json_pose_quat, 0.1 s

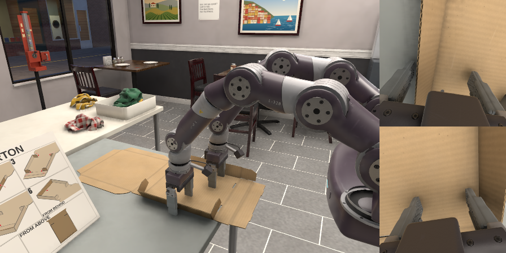R 510 -56 795, 0 0 -100, 1 -100 0, 76. L 555 133 802, 1 -4 -100, 1 -100 4, 93. Base. Camera 172 768 1344, 45 -82 -36, -88 -48 -1
{"right": {"position": [0.510, -0.056, 0.795], "rotation": [0.000, -1.000, -0.007, -0.002], "gripper": 0.076}, "left": {"position": [0.555, 0.133, 0.802], "rotation": [0.019, 1.000, 0.007, 0.007], "gripper": 0.093}, "base": [0.000, 0.000, 0.000]}

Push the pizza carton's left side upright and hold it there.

{"right": {"position": [0.509, -0.057, 0.787], "rotation": [0.000, -1.000, -0.006, -0.002]}, "left": {"position": [0.549, 0.115, 0.799], "rotation": [0.018, 1.000, 0.007, 0.002], "gripper": 0.094}}
